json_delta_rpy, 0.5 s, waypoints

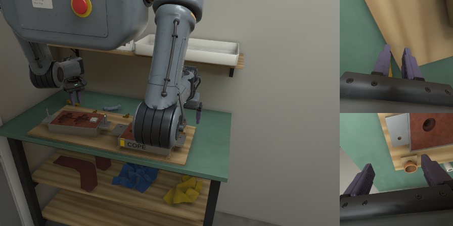R 275 -247 160, 30 0 -95, 0 100 0, 94. L 448 368 47, -1 -1 -100, -84 54 0, 26. Base. Camera -600 -371 651, 86 19 -47, 24 -97 5

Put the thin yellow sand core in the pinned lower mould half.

{"right": {"position": {"x": 0.0, "y": 0.2, "z": -0.1}}, "left": {"position": {"x": 45.0, "y": 53.9, "z": -2.2}, "rotation": {"roll": 0.3, "pitch": -0.8, "yaw": 12.7}}}
